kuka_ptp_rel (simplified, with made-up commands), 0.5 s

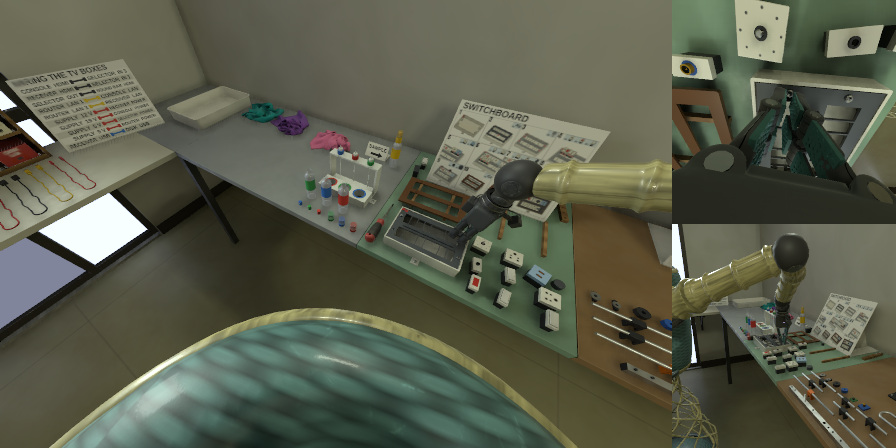R joints 126 49 43 124 -80 -55 -1, 623 -206 57, 7 12 -99, -90 45 -1, 8. Torso joints 578. Base. Camera 123 24 601, 60 20 -77, 31 -95 0

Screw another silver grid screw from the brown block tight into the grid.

PTP_REL {A1 1.37, A2 -1.05, A3 -1.75, A4 0.40, A5 -2.25, A6 0.96, A7 19.55}
GRIP(0.4)
